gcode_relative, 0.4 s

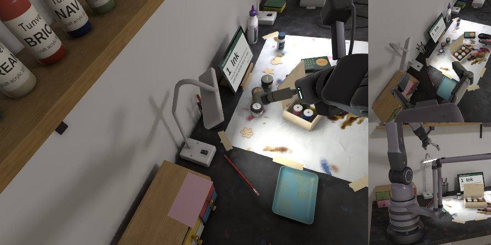R 368 20 425, 74 -2 -68, -3 -100 0, 92. Camera 140 203 736, 61 0 -79, -31 -92 -23

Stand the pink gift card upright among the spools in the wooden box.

G91 G1 X19.8 Y14.1 Z-66.3 A9.6 B-0.3 C5.0 S54.0
